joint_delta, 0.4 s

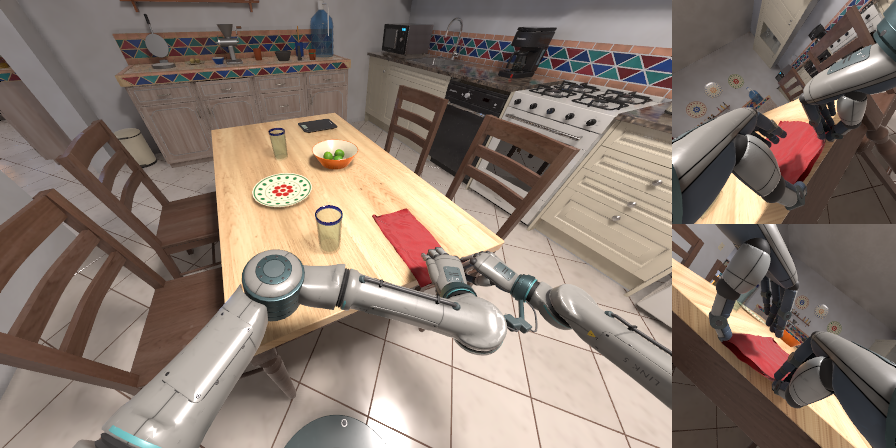R joints 100 108 60 112 -4 -32 -89, 486 -354 11, 49 35 -80, 65 46 60, 0, tips 16 40 123, 21 53 121, 4 48 123, -13 48 119, -27 50 106. L joints 88 -19 80 86 -12 111 -115, 458 -284 43, 47 -8 -88, -87 14 -48, 70, tips 15 -5 122, 21 -90 123, 4 -90 123, -12 -90 120, -28 -91 104. Torso joints 649. Camera 132 -3 540, 73 -3 -69, -4 -100 0

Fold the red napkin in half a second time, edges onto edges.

R501498499499501500500514t499493500i500510502m500514500r500514501l499513502 L500500500500500500501500t500500500i500500500m500500500r500500500l500501501
